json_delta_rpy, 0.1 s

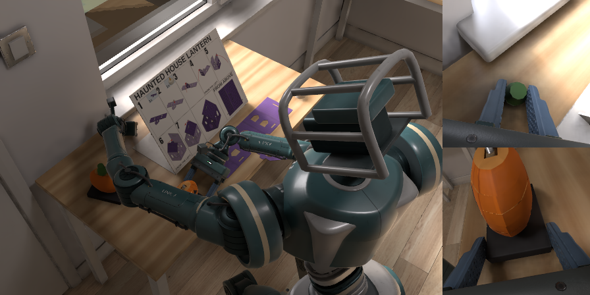R 366 218 20, -39 75 -54, 89 46 0, 75. L 712 331 17, 58 -28 -77, -45 -89 -1, 26. Base. Camera -356 464 1139, 59 -27 -76, -42 -91 1

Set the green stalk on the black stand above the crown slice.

{"right": {"grip": 0.59}, "left": {"position": {"x": -2.1, "y": 1.5, "z": 8.0}, "grip": 0.01}}
